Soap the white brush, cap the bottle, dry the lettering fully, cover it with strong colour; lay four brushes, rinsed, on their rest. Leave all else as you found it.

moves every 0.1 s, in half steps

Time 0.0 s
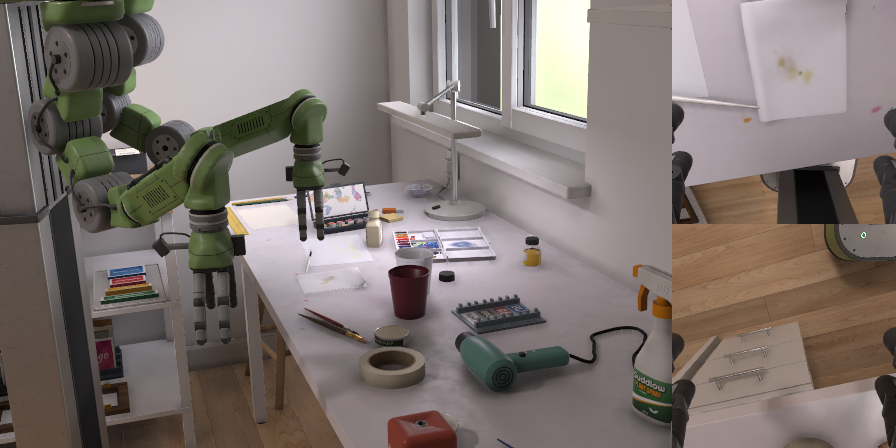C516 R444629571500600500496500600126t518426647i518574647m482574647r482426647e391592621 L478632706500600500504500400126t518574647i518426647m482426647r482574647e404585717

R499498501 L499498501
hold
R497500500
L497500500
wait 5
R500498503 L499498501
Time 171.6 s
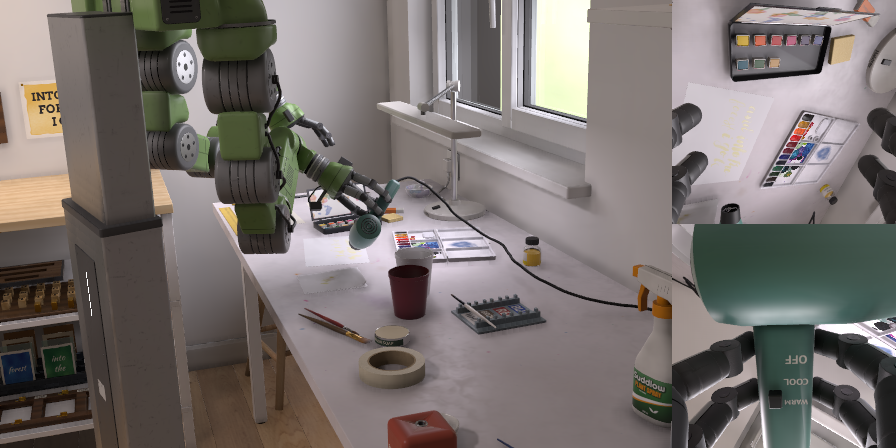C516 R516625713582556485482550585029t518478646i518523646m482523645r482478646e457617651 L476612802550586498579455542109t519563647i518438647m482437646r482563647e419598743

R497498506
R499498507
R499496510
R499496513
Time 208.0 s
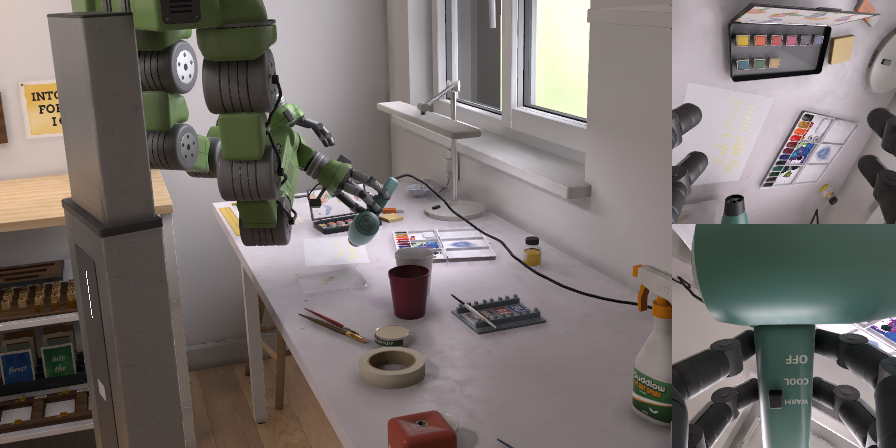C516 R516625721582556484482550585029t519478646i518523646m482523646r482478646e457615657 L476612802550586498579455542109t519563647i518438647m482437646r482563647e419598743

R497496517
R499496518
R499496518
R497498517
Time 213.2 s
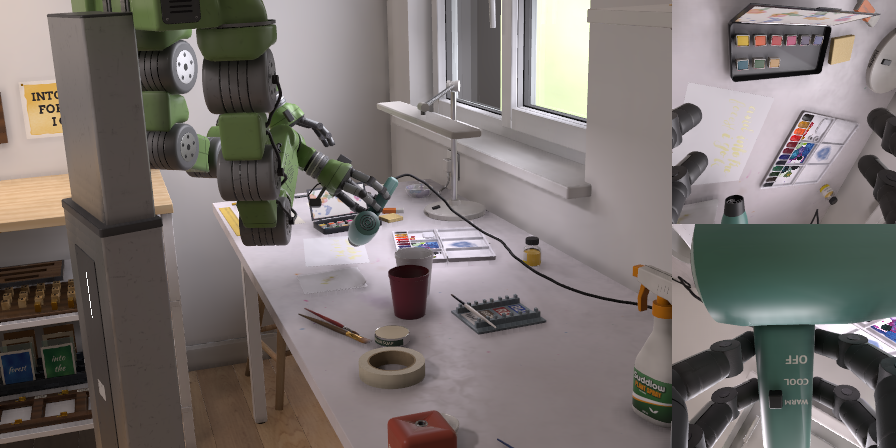C516 R516625721582556484482550585029t518478646i518523646m482523646r482478646e457615657 L476612802550586498579455542109t519563647i518438647m482437646r482563647e419598743

R499498518
R499496518
R497496517
R497498517
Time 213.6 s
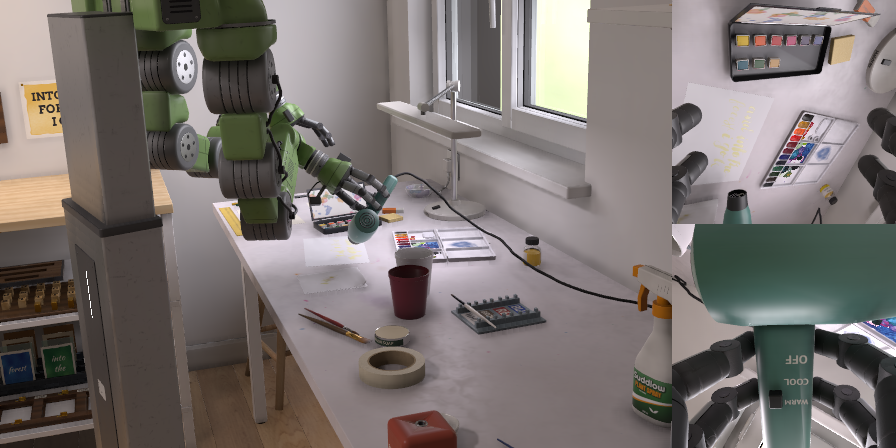C516 R516625725582555484482550585029t518478646i518523646m482523646r482478646e458613661 L476612802550586498579455542109t519563647i518438647m482437646r482563647e419598743

R497498517
R497496514
R497496511
R499498510
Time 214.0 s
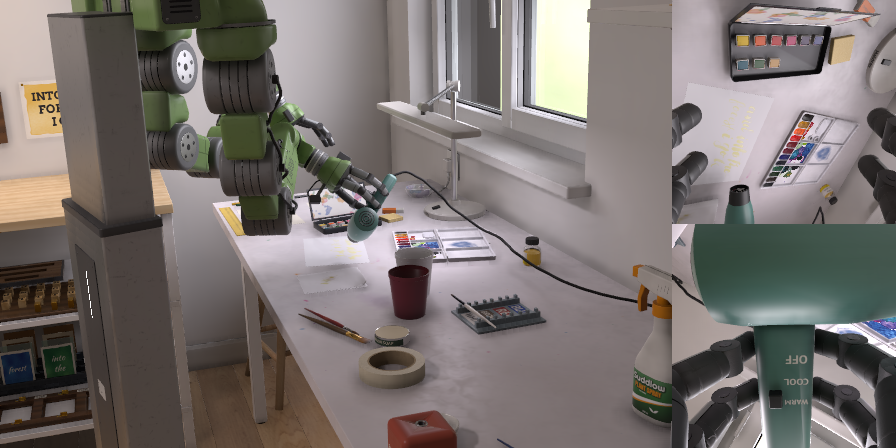C516 R516625729582556484482550585029t518478646i518523646m482523646r482478646e458612664 L476612802550586498579455542109t519563647i518438647m482437646r482563647e419598743

R497496508
R497496506
hold
R499498501
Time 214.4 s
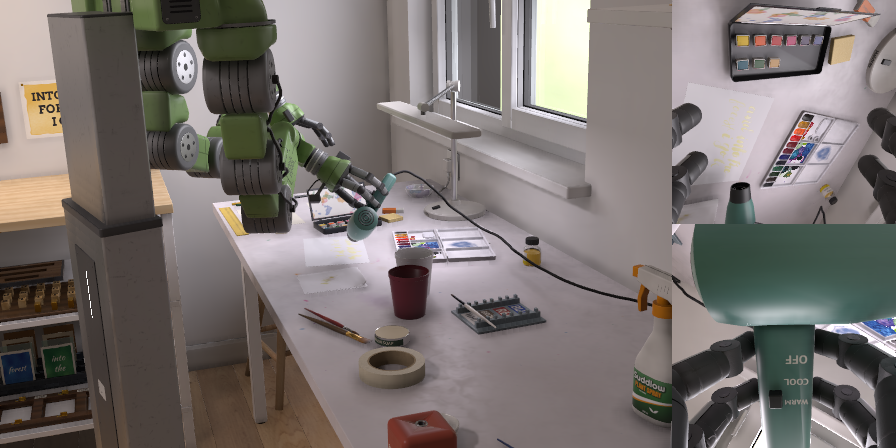C516 R515625730582556485482550585029t518478646i518523646m482523646r482478646e458611665 L476612802550586498579455542109t519563647i518438647m482437646r482563647e419598743

hold
hold
hold
R499496496
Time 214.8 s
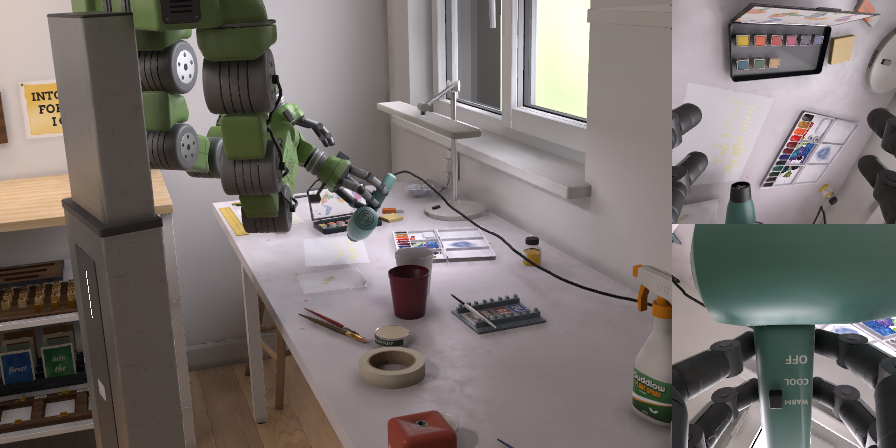C516 R515626731582556485482550585029t518478646i518523646m482523646r482478646e458611666 L476612802550586498579455542109t519563647i518438647m482437646r482563647e419598743

hold
R499496493
R499496490
R500498486
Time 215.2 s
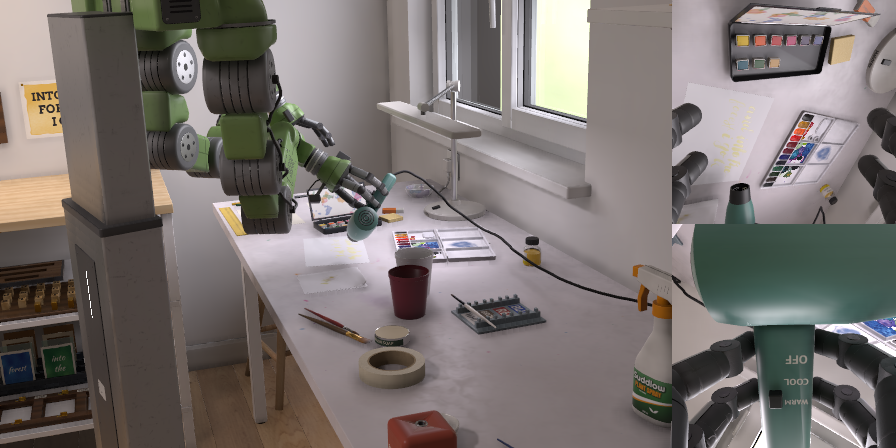C516 R515625729582556485482550585029t518478646i518523646m482523646r482478646e458611665 L476612802550586498579455542109t519563647i518438647m482437646r482563647e419598743

R499498484
R500498483
R500496483
R500496480
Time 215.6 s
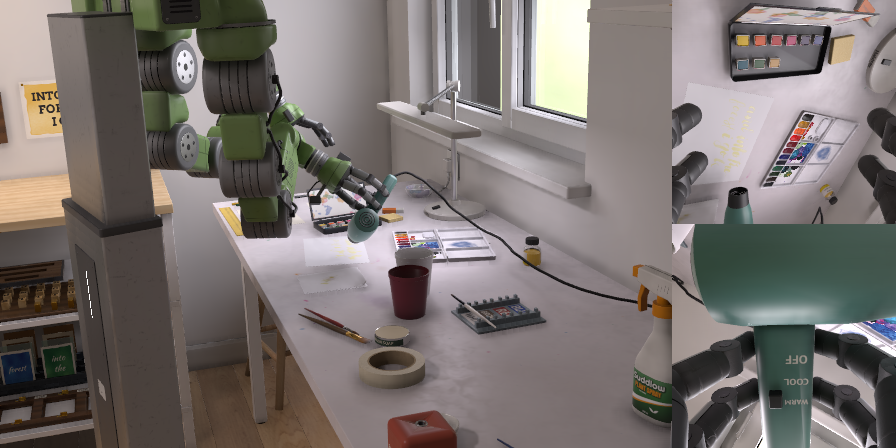C516 R516625726582556485482550585029t518478646i518523646m482523646r482478646e458613662 L476612802550586498579455542109t519563647i518438647m482437646r482563647e419598743

R499498479
R500498477
R500498477
R500496477
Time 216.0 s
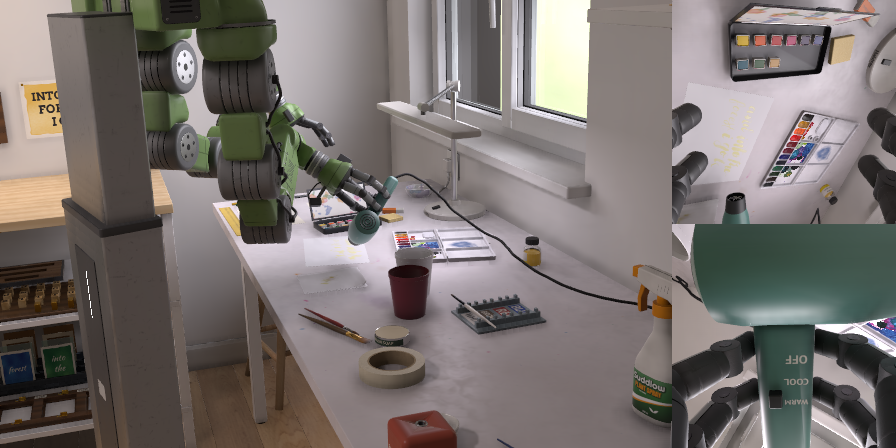C516 R516625722582556485482550585029t518478646i518523646m482523646r482478646e457614658 L476612802550586498579455542109t519563647i518438647m482437646r482563647e419598743

R500498477
R499498479
R499498479
R499496479
